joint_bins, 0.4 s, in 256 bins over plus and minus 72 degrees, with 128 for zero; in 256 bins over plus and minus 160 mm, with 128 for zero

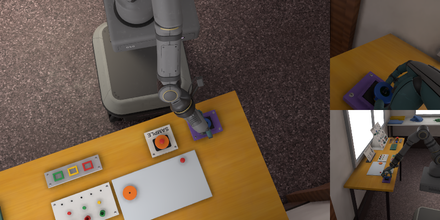R joints -27 27 -22 124 106 30 -94, 475 142 20, -8 35 -93, 97 24 1, 19, tips 13 17 90, 14 60 91, 5 37 57. Torso joints 473. Camera 716 -51 1269, -24 6 -97, 19 98 1

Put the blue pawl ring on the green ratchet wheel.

127 127 128 129 128 125 128 65 128 125 129 128 131 129 128 128 128 128
